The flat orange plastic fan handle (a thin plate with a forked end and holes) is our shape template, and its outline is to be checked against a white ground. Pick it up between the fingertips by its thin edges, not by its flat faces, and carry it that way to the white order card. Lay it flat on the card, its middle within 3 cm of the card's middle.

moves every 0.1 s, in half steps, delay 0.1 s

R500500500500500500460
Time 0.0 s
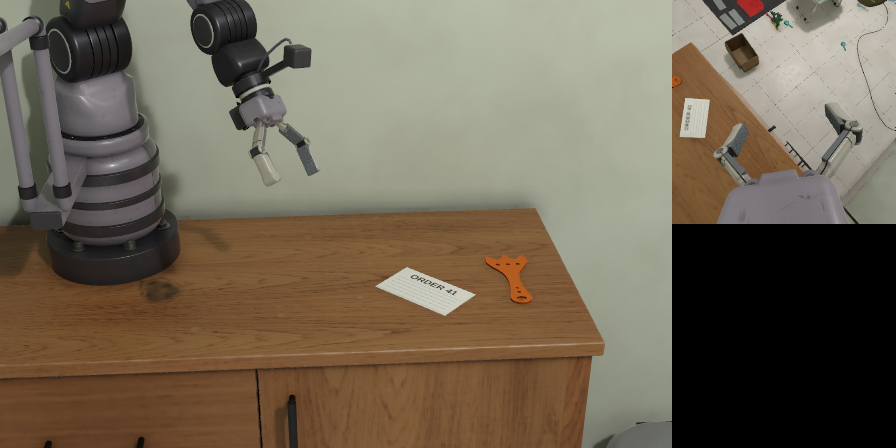C526 R490617513542579455458473413092

R505504504502502499460
R512510509503504498460
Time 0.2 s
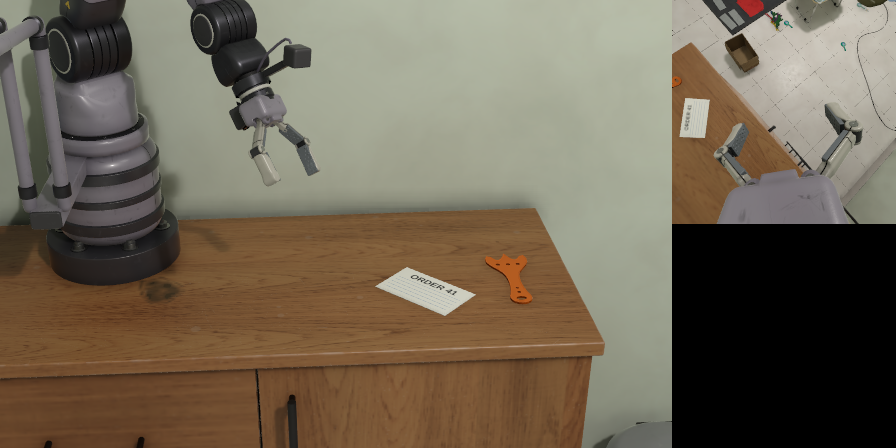C526 R491617513542579455457474414088

R526520518505506496460
R541530529507508492464
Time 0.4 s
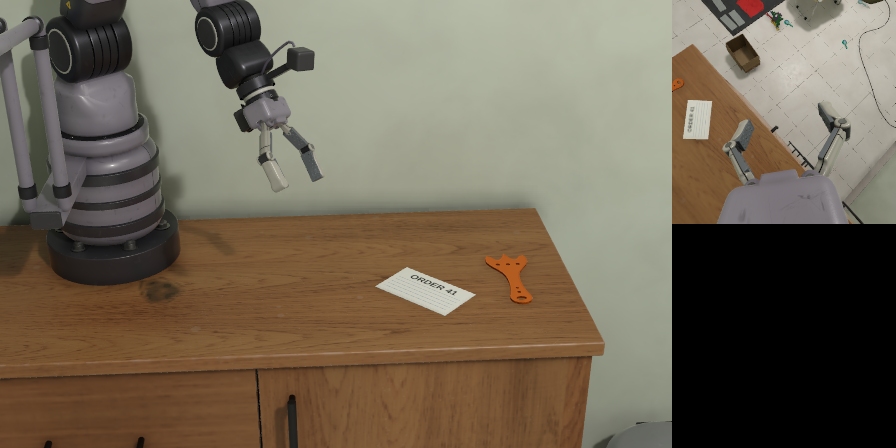C526 R493619515542579456455476414072

R556540538508512491500
R567546547510516493500
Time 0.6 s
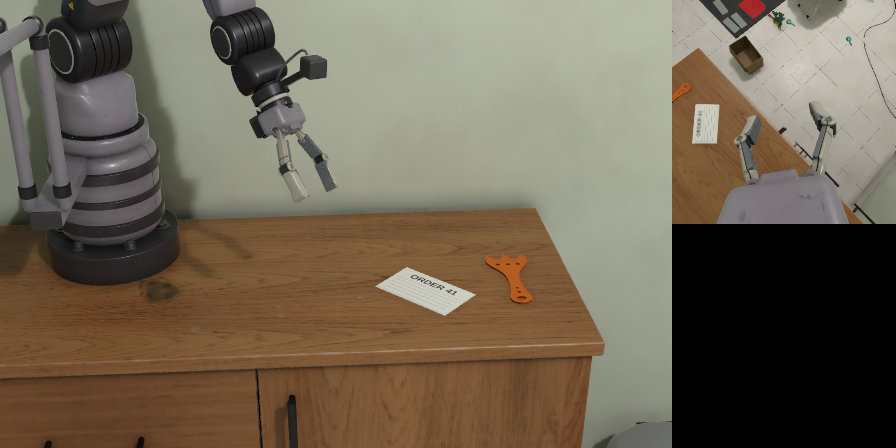C526 R499623519543579457450481415054

R571546549508520494500
R572546551507520492500
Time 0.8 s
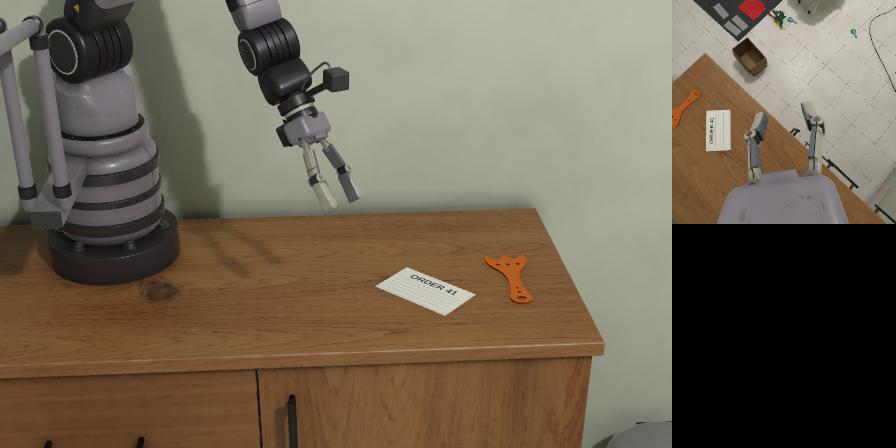C526 R507628524541580456444485419045

R572546551505520494500
R574546553504522495500
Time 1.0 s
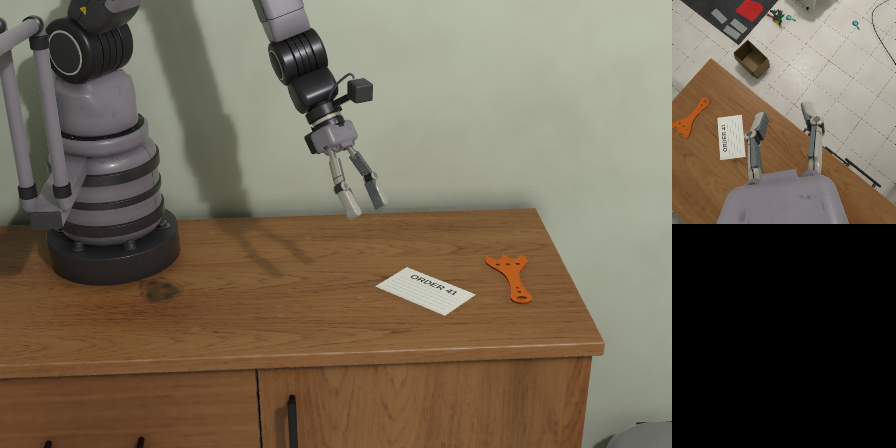C526 R515633530540580455438488423044

R572544554502522493500
R571544552502524493500
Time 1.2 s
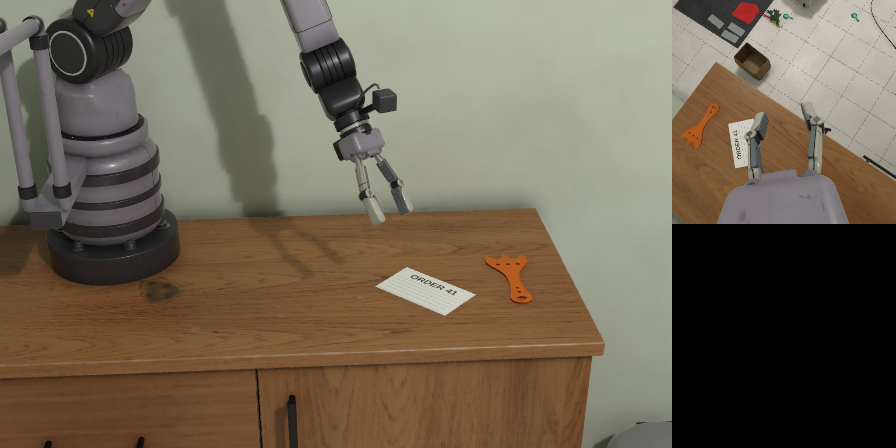C526 R523638536538579453431490428045

R571544552502524493500
R571546552501524494500
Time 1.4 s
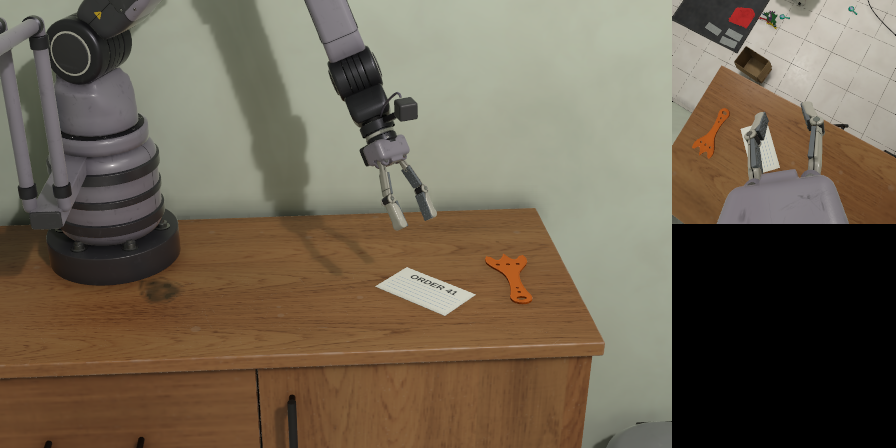C526 R531643541536579450425492434045

R571546552501526494500
R571546552501528494500
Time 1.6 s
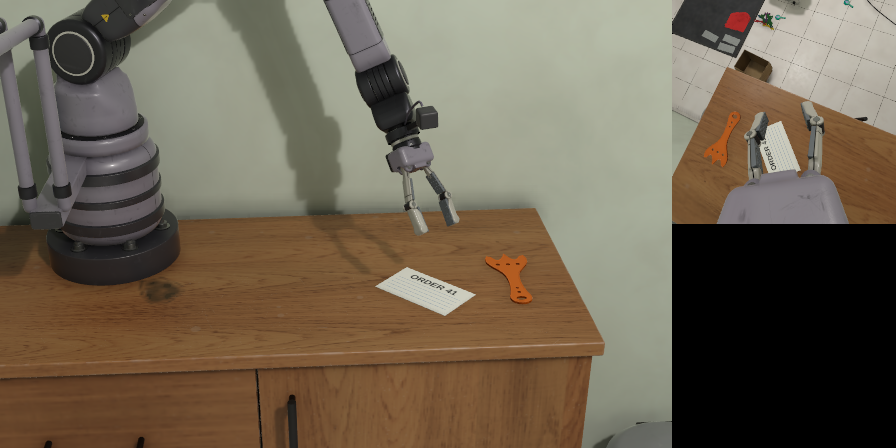C526 R539648547532578447419494442045

R571548552499528496500
R570552551499528496500
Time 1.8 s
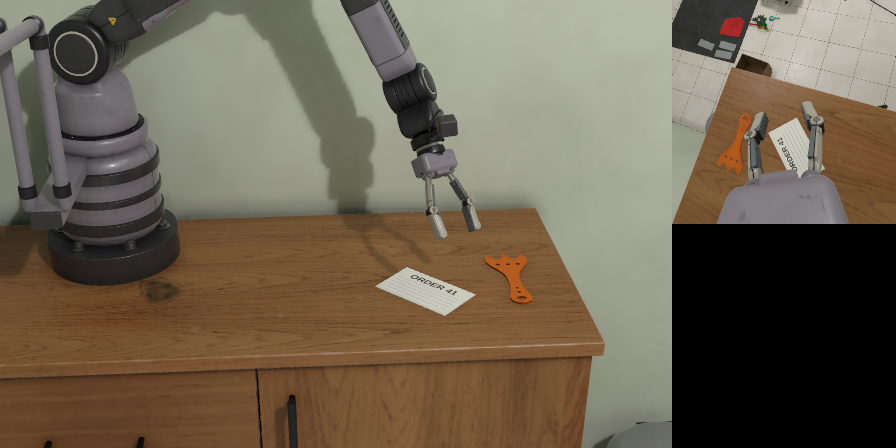C526 R546653553528578444413495451044

R567556550499530496500
R564558550499532496500
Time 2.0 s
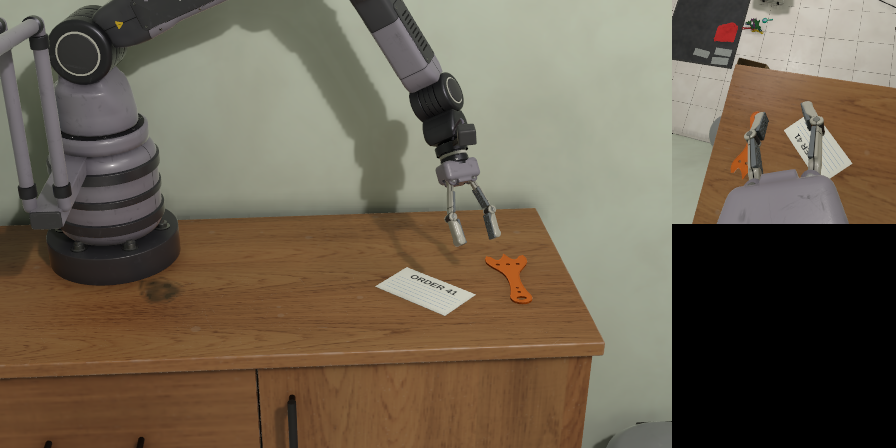C526 R554659558523577441408497461044

R562562547500532497500
R556564543500532497500
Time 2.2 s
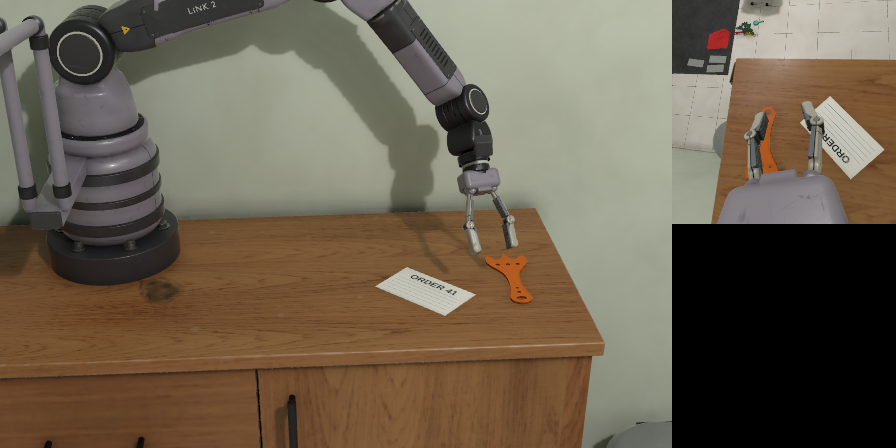C526 R560666563516577439404497472044

R544560537502528496500
R531550525503520498500
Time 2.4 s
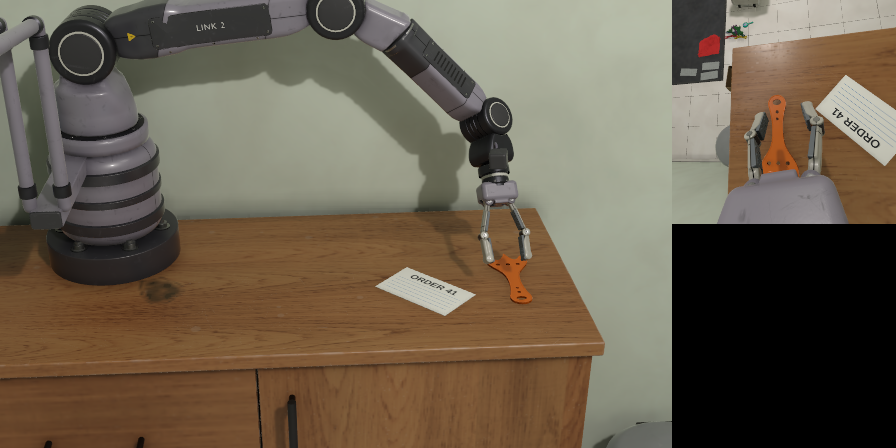C526 R565673567509578438401498483045

R519536516503514498500
R510522507502508496500
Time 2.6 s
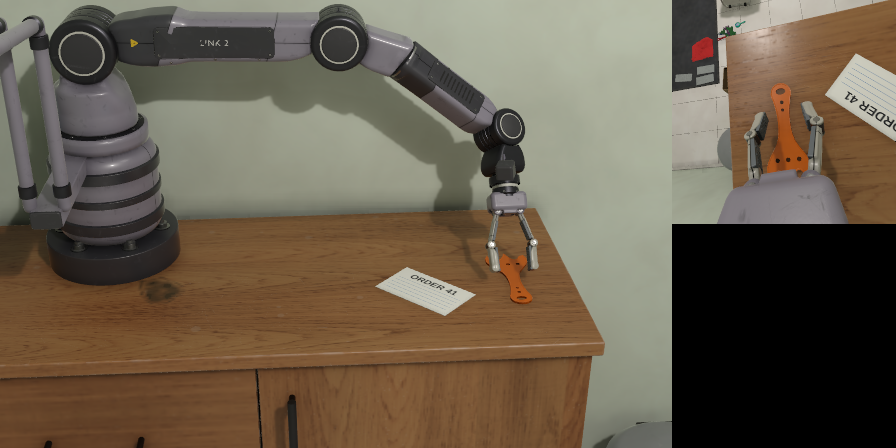C526 R567677569506578438401499489045

R505510504
hold
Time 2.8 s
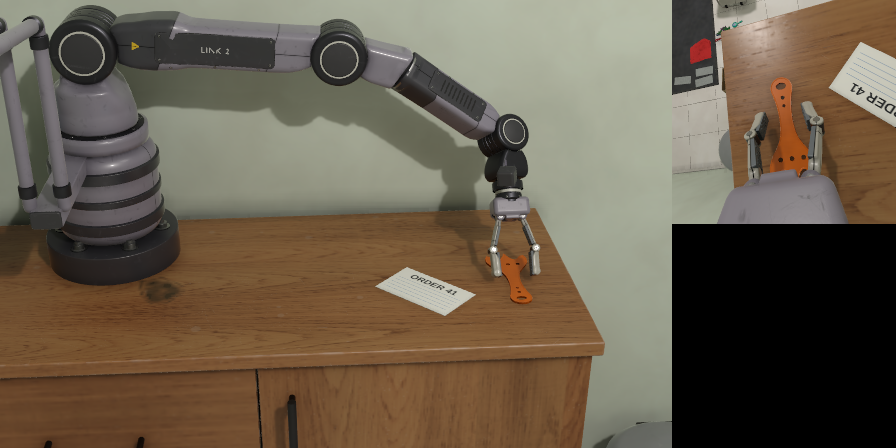C526 R568678569506579438401500490045

R502500499500500500500
hold
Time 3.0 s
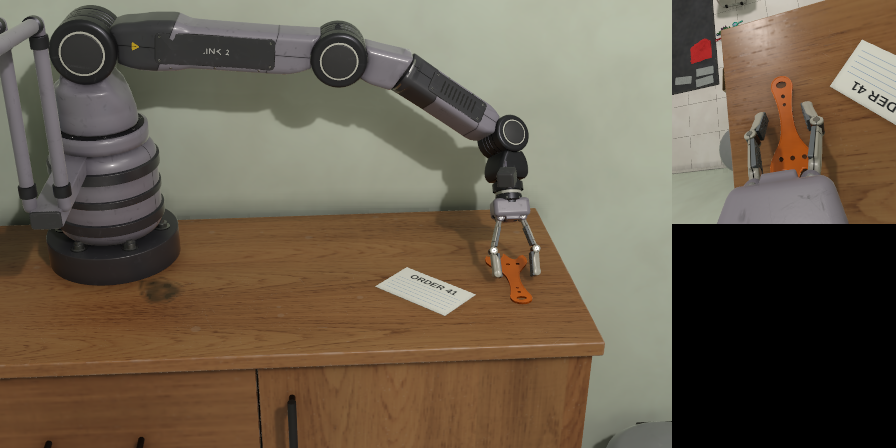C526 R568678569506579438401500490045

R500500500
hold
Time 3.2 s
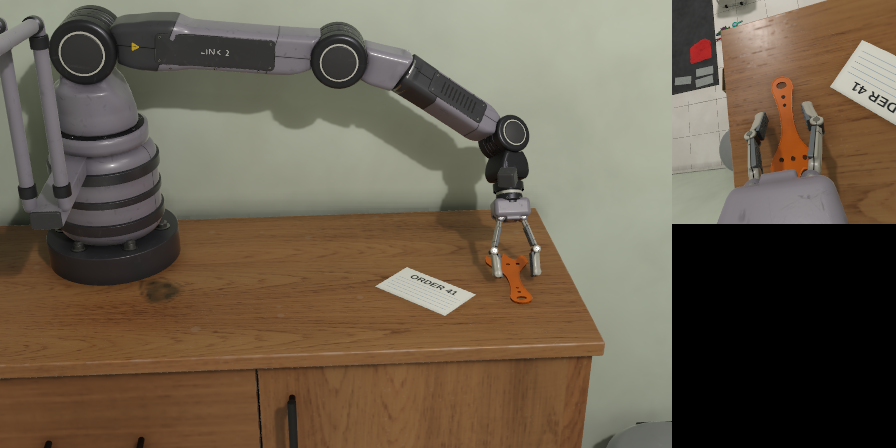C526 R568678569506579438400500490045

R500502503500502500500
R499506506500504500500
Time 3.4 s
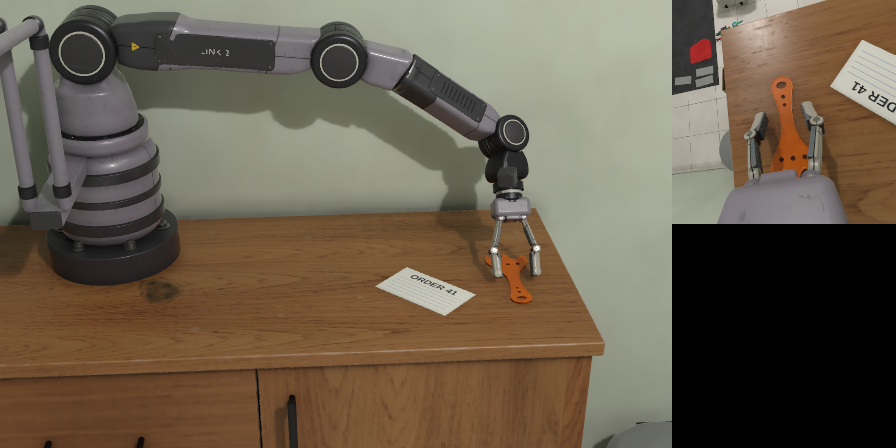C526 R568678570506579438400500491045

R498508507500506500500
R499508506
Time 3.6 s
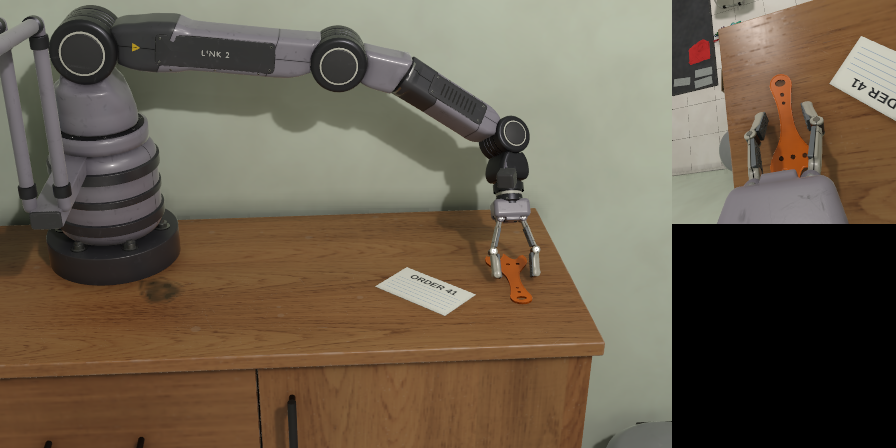C526 R568679570504579438400500493045

R500510503500502500500
R500512500
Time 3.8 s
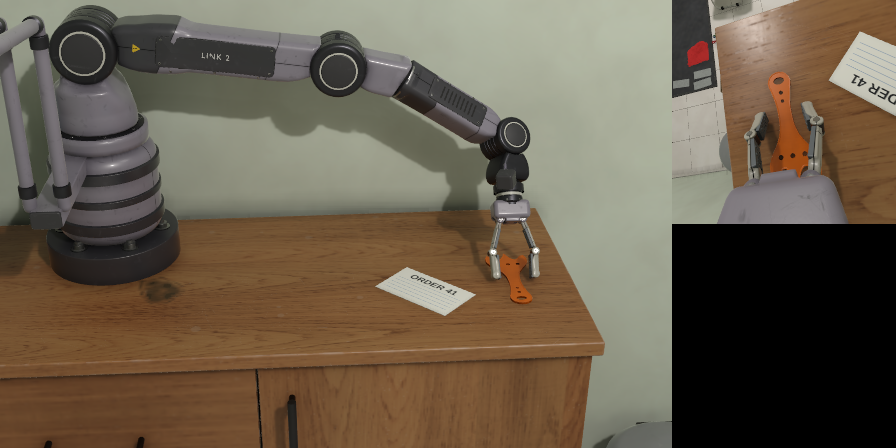C526 R568680571504579438400500494044

R500512500
R500500500
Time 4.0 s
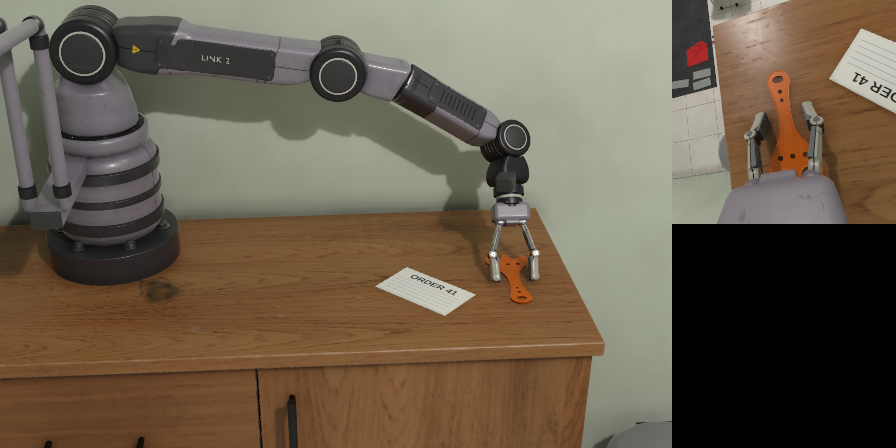C526 R568681571504579438400500494044

hold
hold
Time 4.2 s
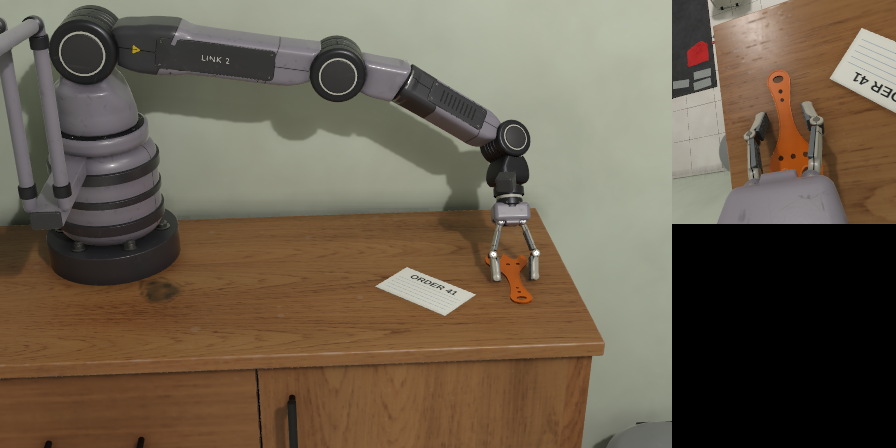C526 R568681571504579438400500494044

hold
hold
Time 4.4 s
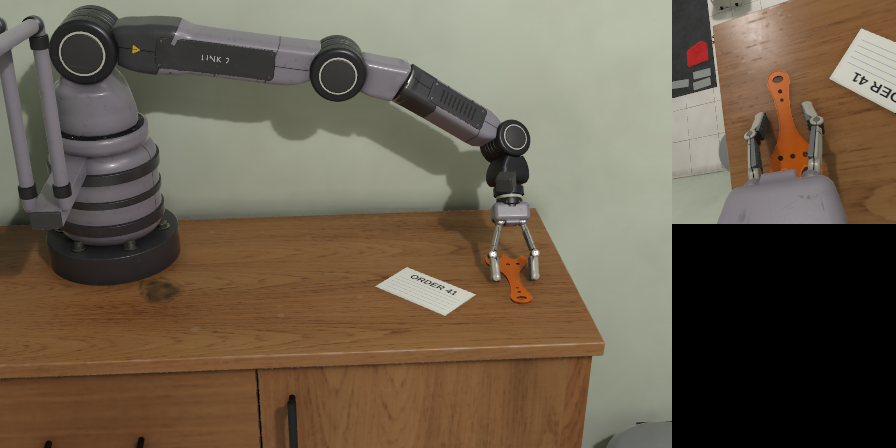C526 R568681571504579438400500494045

hold
R500500500500500500466
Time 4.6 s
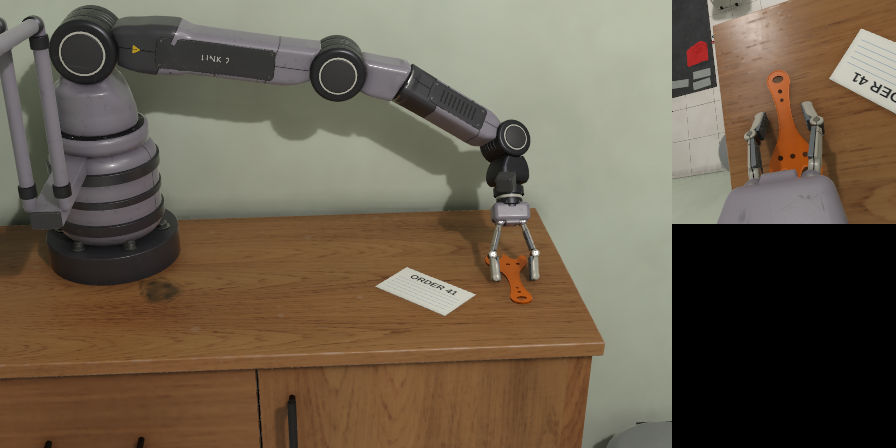C526 R568681571504579438400500494044

hold
hold
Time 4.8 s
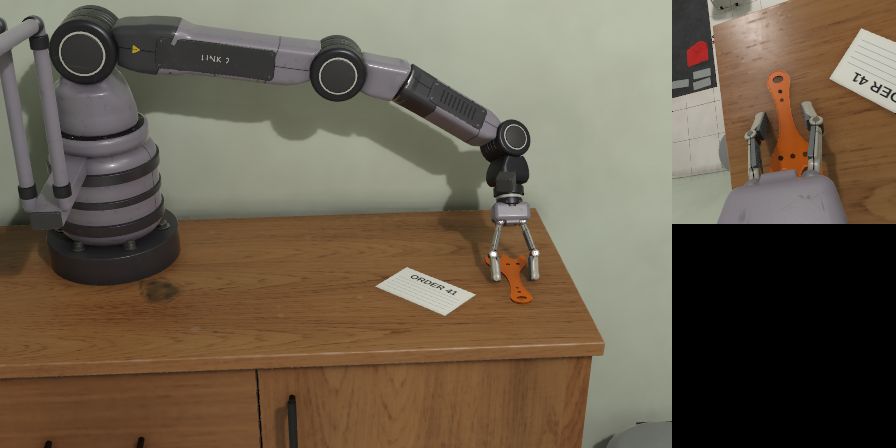C526 R568681571504579438400500494038

hold
hold
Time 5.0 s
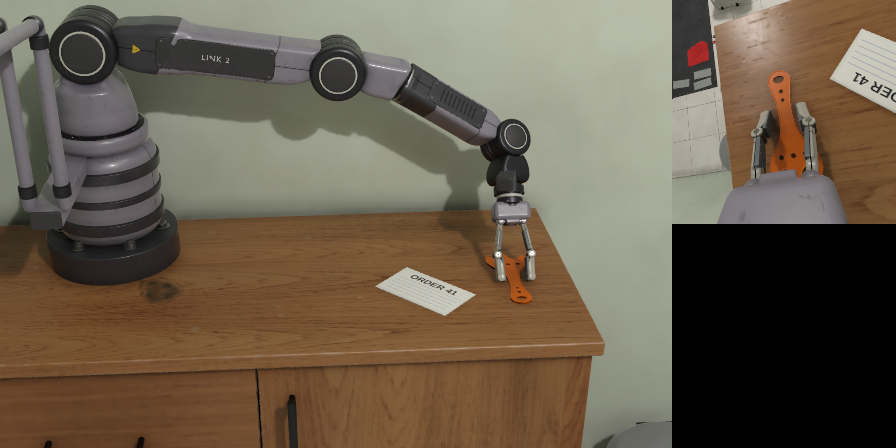C526 R568680571504579438400500494025

hold
hold
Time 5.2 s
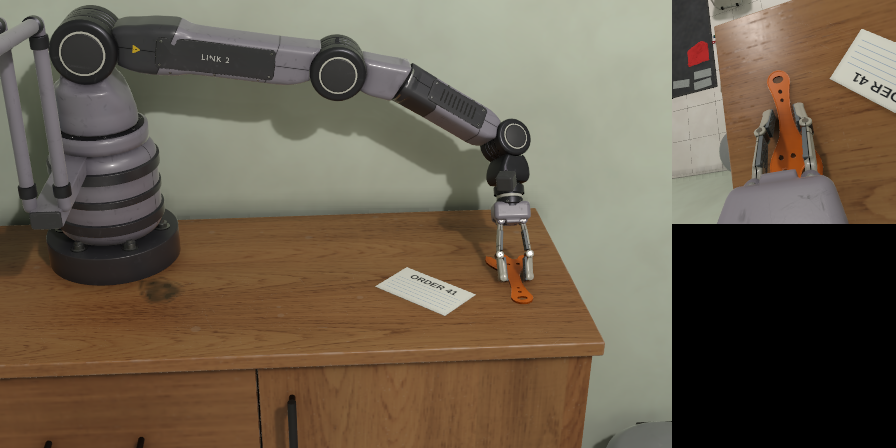C526 R568680571504579438400500494025

hold
hold
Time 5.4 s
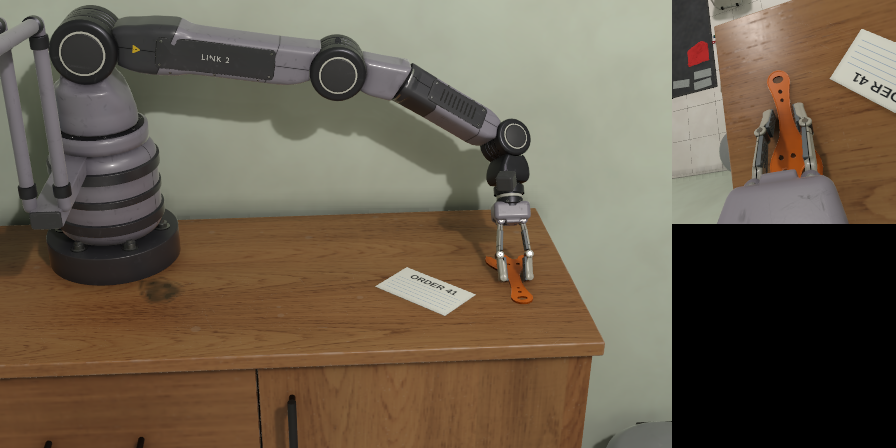C526 R568680571504579438400500494024

hold
R497492500501502502500
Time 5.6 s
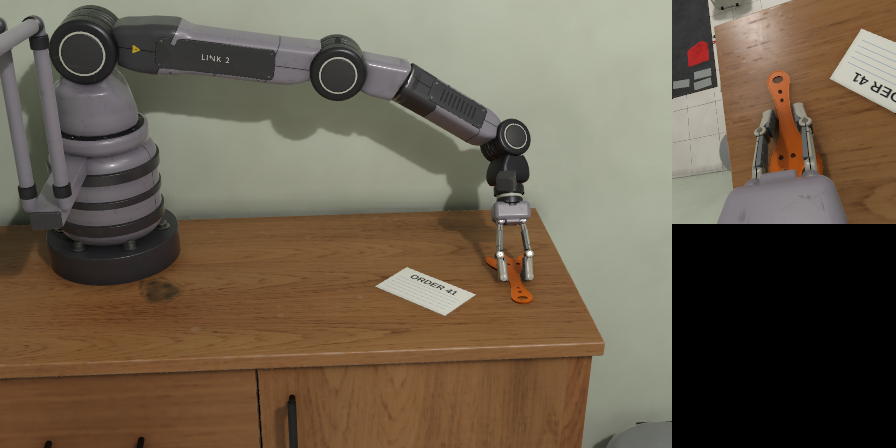C526 R568680571504579438400500494024

R494476499501500502500
R489454496500496500500
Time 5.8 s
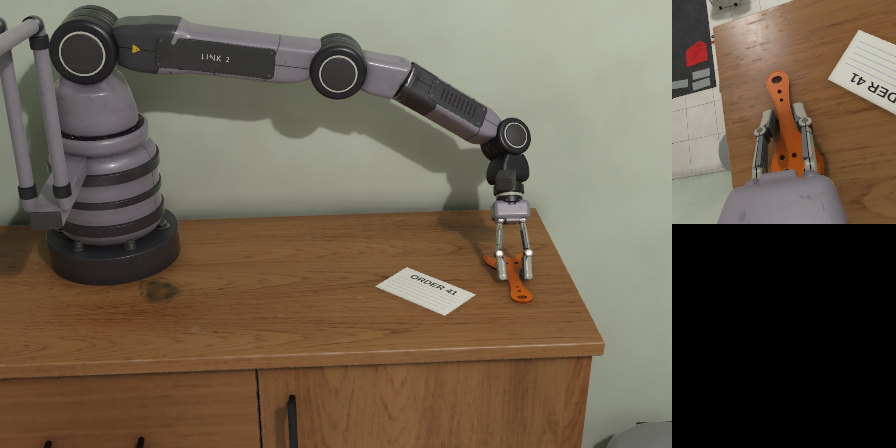C526 R567678571504579439400500494024

R478440491500490500500
R463442487500480500500
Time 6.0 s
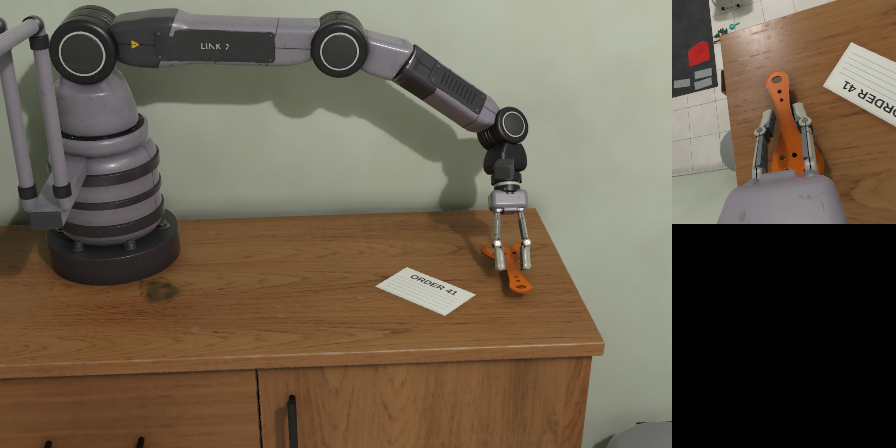C526 R565672570506579439400500490024

R449454485501472502500
R438468483501468502500
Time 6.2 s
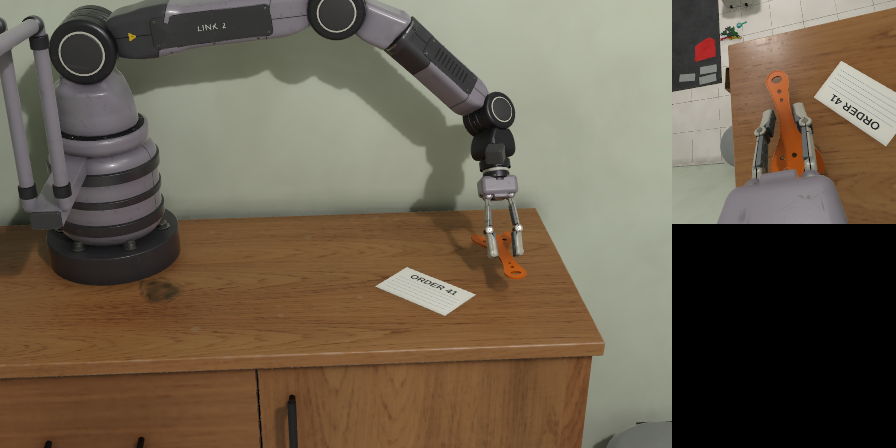C526 R560667568512579440402500480024

R434482481500466500500
R431498481500464500500
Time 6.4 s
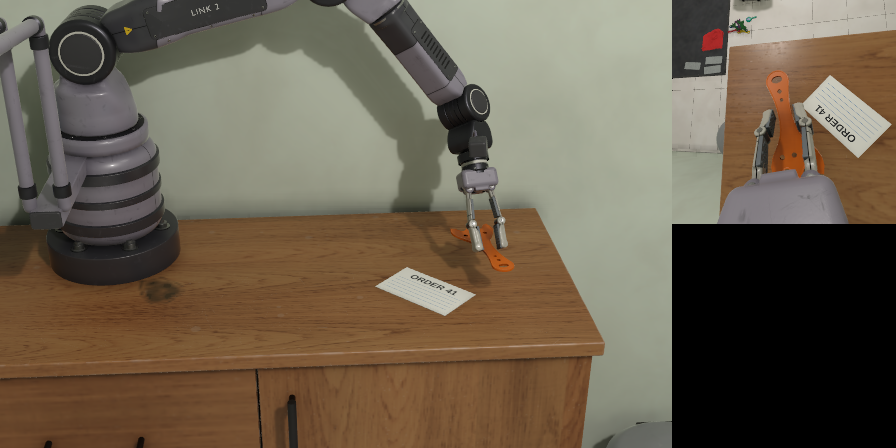C526 R553665566520579442405500468024

R431510481501464502500
R437522485501466502500
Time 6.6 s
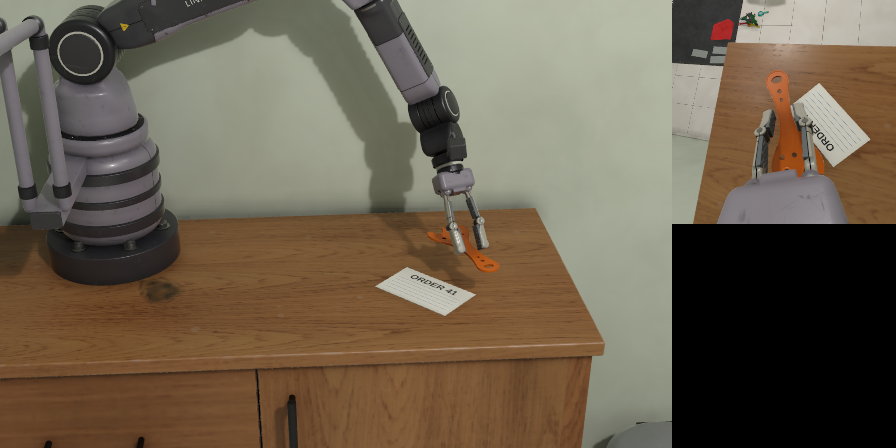C526 R546665564528579445411500455024

R445534486501470502500
R457546489501478502500
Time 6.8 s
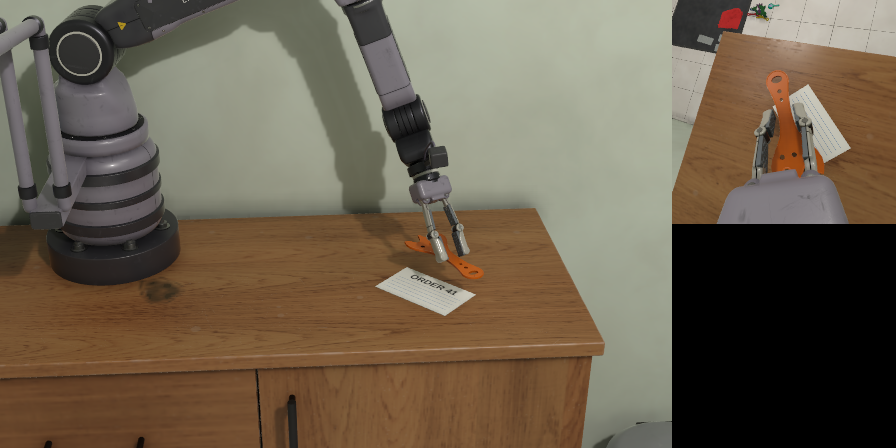C526 R540669563533579449416500445024

R471552494500486500500
R485544496
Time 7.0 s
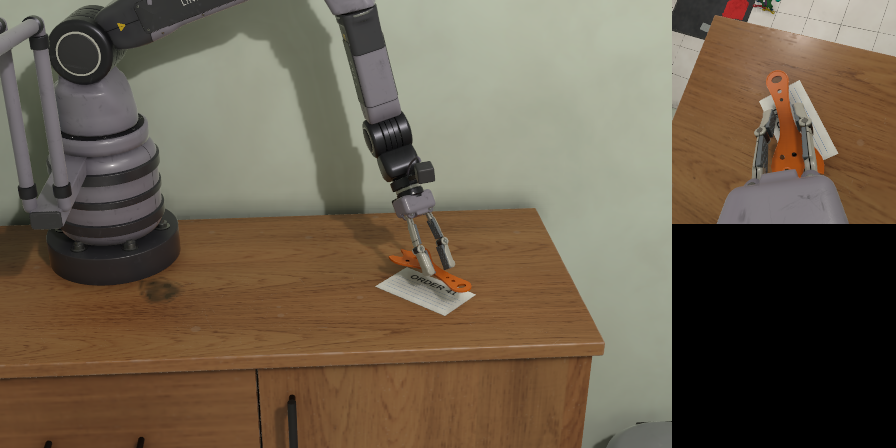C526 R536675562536579451419500441024

R494530499
R500518500
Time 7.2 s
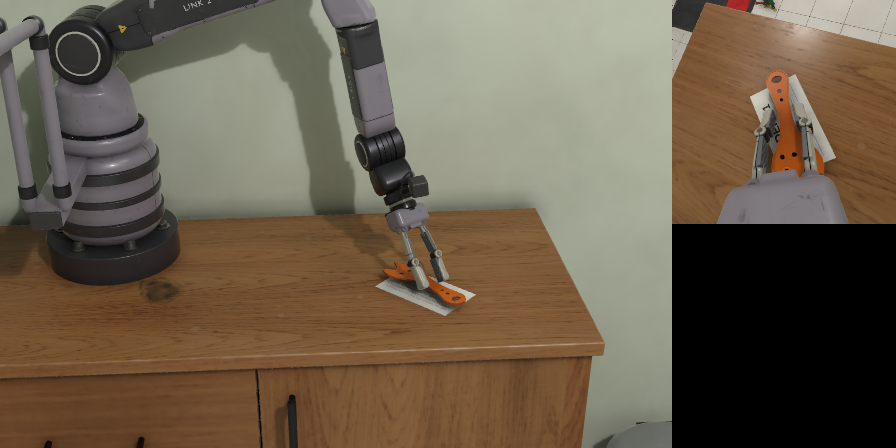C526 R536678562536579451420500441024

R500514500
hold
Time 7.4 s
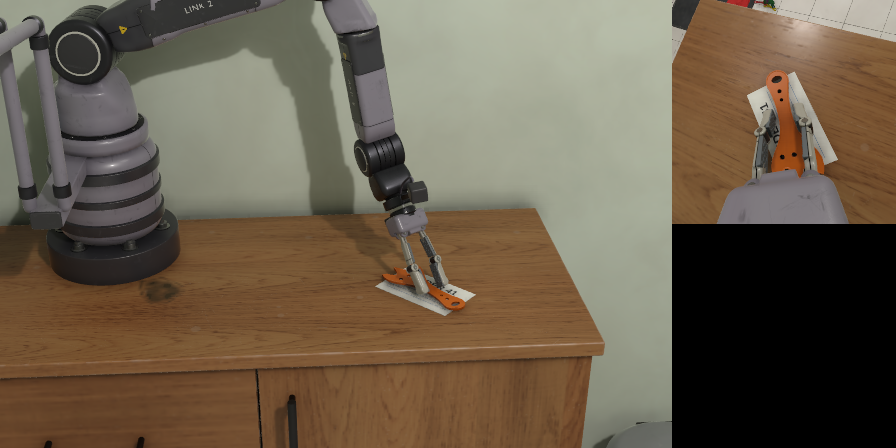C526 R536680562536579451420500441024

hold
hold
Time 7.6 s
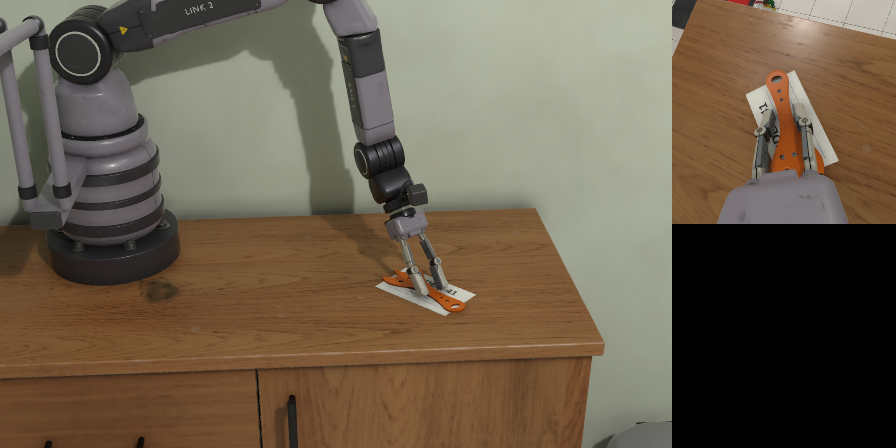C526 R536680562536579451420500441024

R500502500
R500506500
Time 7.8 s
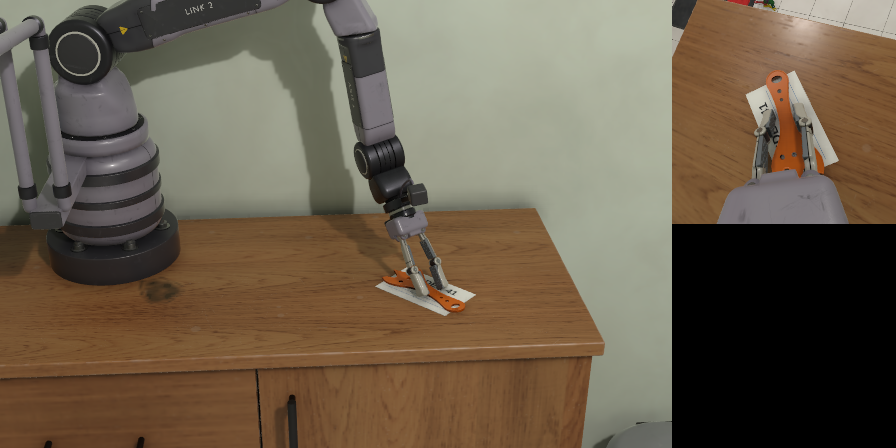C526 R536680562536579451420500441024

R500500500
hold
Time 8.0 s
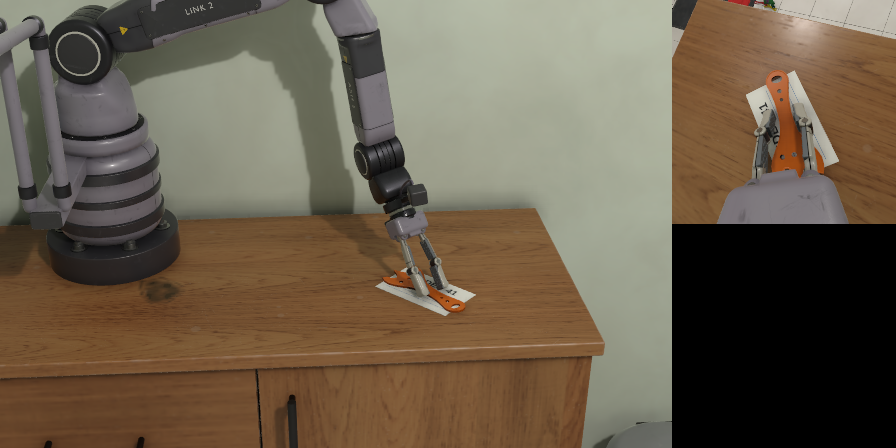C526 R536680562536579451420500441024

hold
hold
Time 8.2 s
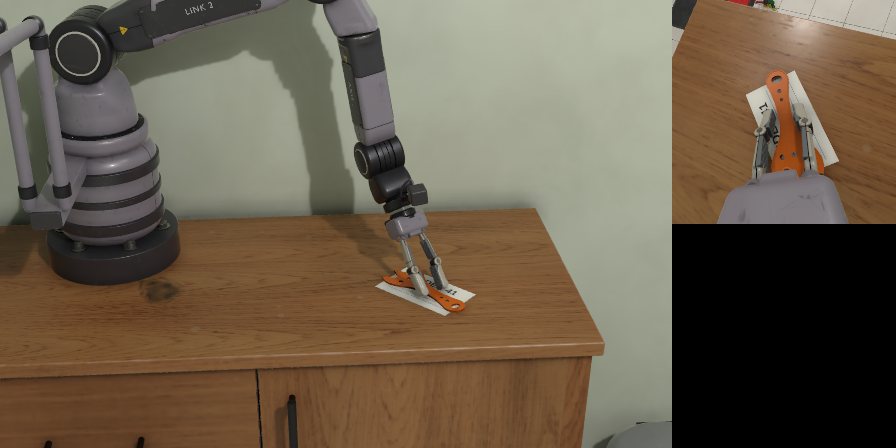C526 R536680562536579451420500440024

hold
hold
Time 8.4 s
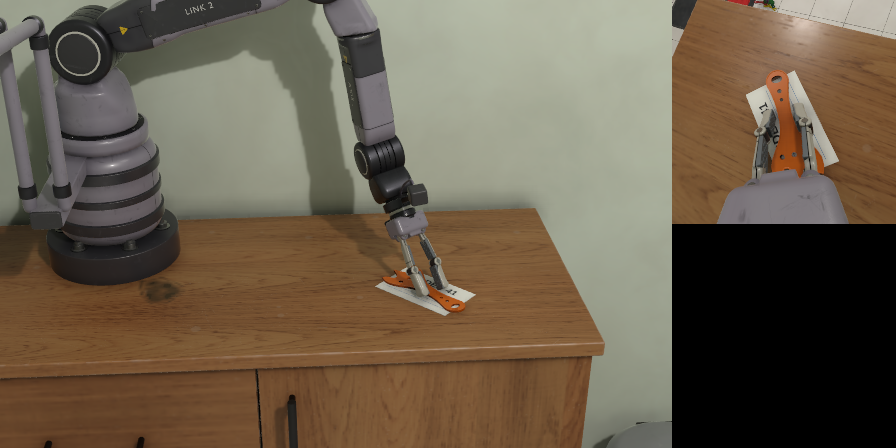C526 R536680562536579451420500441024

R500500500500500500520
hold
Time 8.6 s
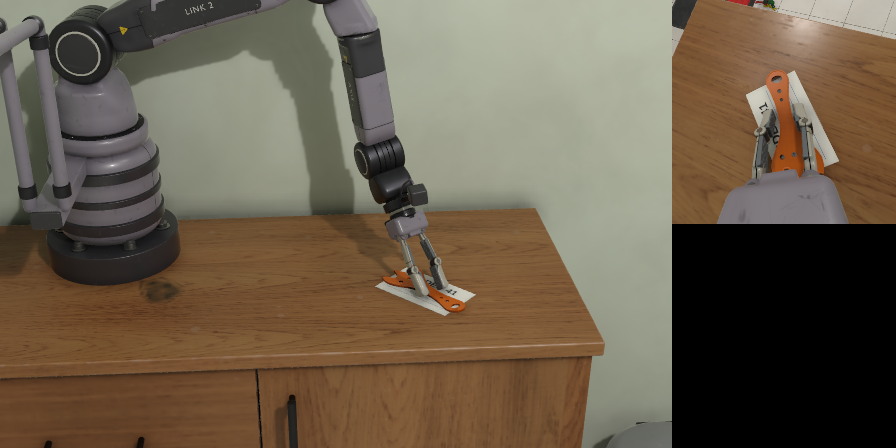C526 R536680562536579451420500441025

hold
hold
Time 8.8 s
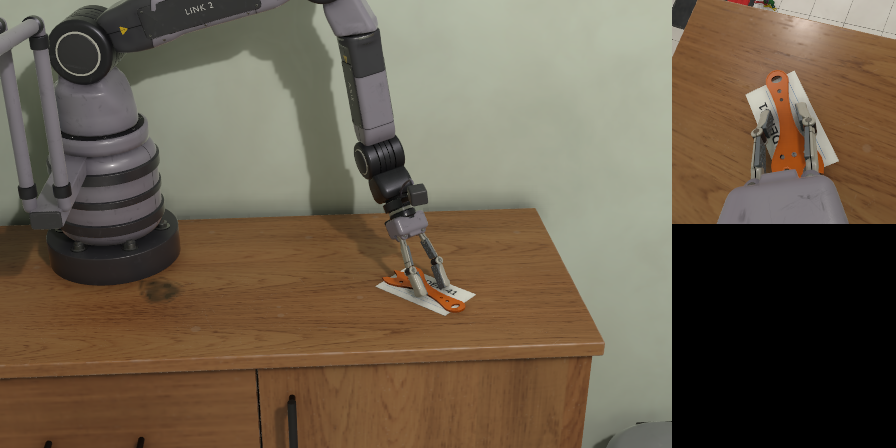C526 R536680562536579451420500441039

hold
hold
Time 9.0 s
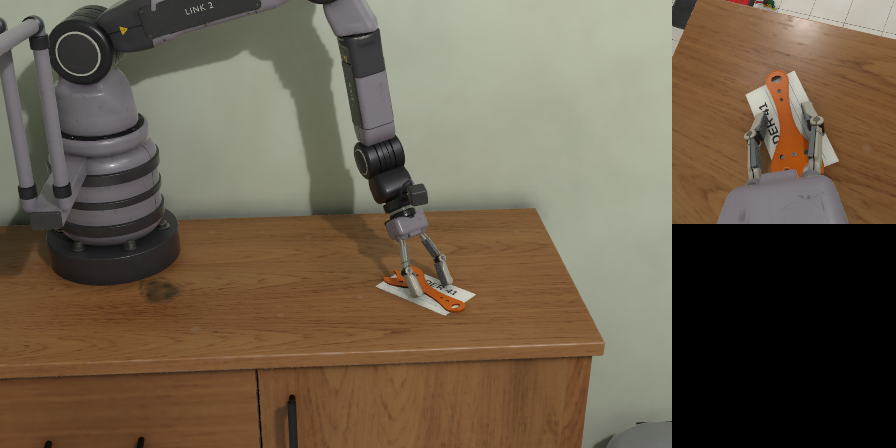C526 R536680562536579451420500441044

hold
R500490500
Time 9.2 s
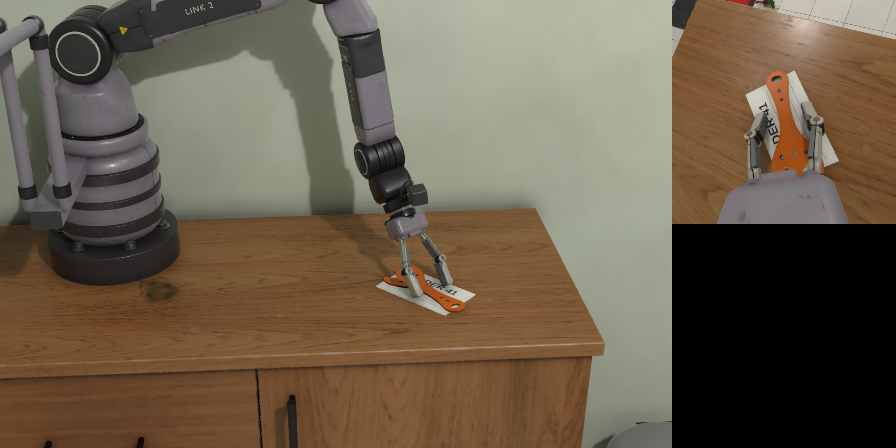C526 R536680562536579451420500441044

R500476500
R498452504
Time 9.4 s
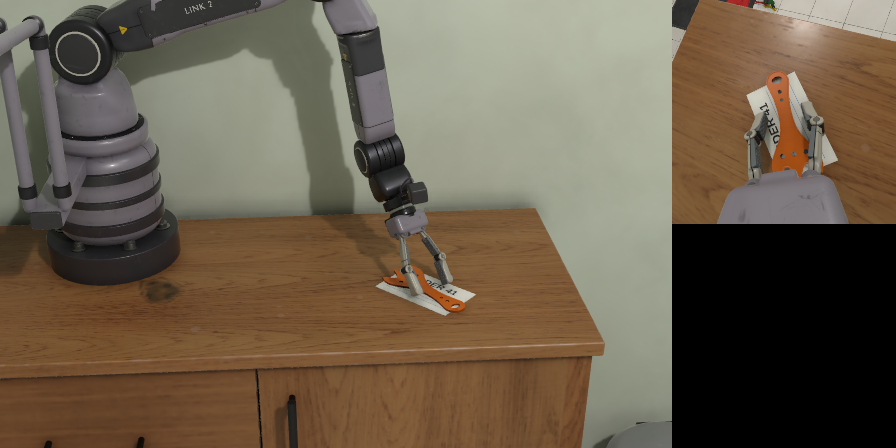C526 R536678562536579451420500440045

R496428508
R489416513
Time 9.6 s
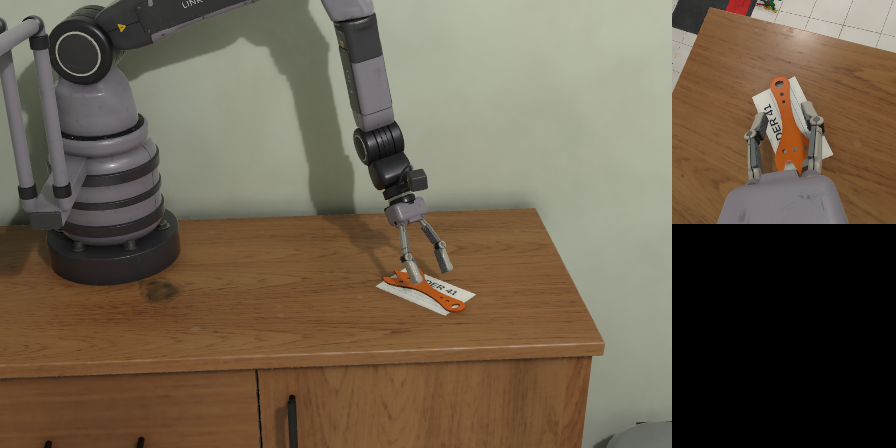C526 R535670563536579451420500440045

R486416518
R486434518
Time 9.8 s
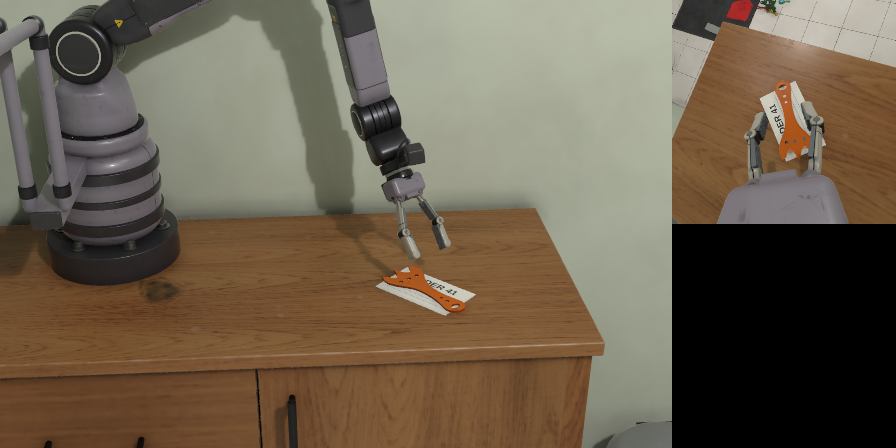C526 R534661565536579451420500440044

R488458514
R492480509
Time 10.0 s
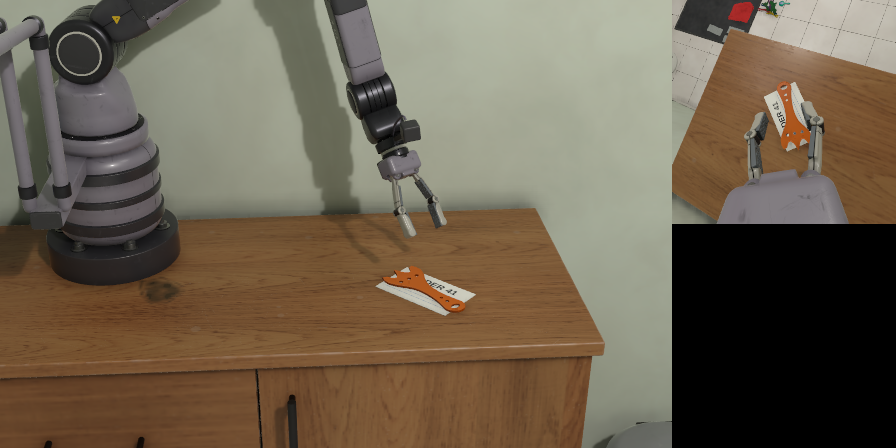C526 R532656566536579451420500440044

R498492504
hold
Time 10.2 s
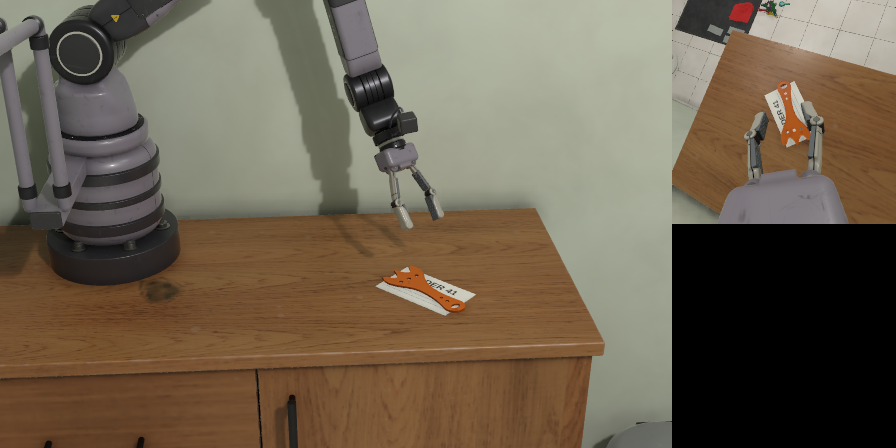C526 R532655567536579451420500440044

hold
hold
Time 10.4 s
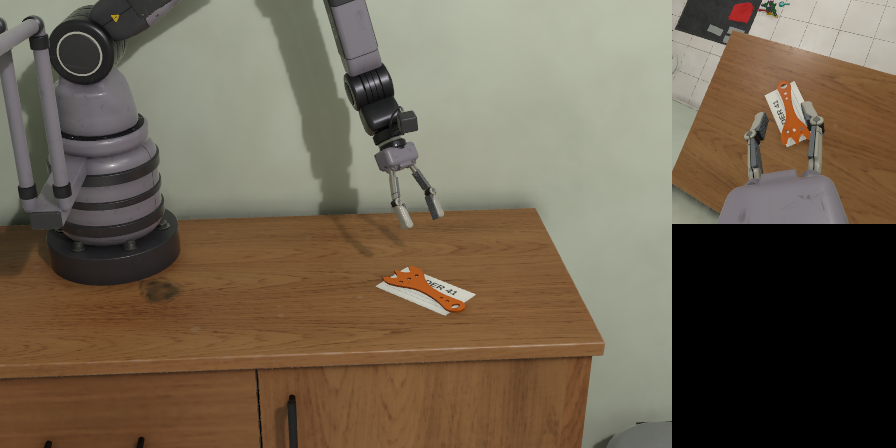C526 R532655567536579451420500440044

hold
hold
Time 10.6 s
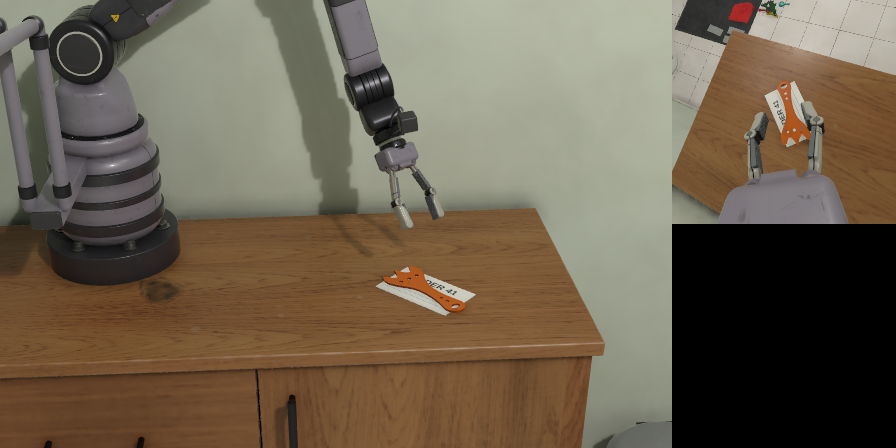C526 R532655567536579451420500440044

hold
hold
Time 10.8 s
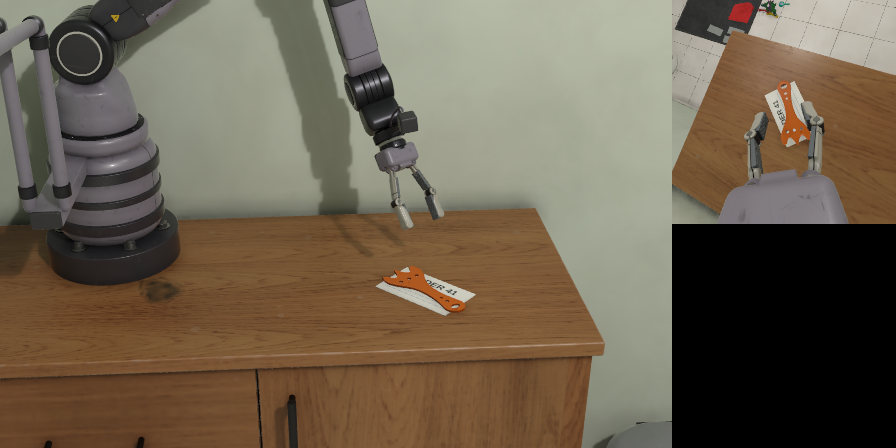C526 R532655567536579451420500440044

hold
hold
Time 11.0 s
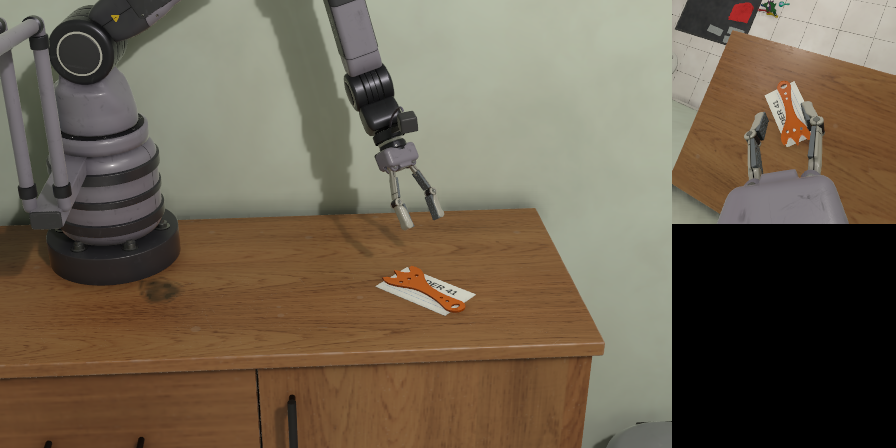C526 R532655567536579451420500440044

hold
hold
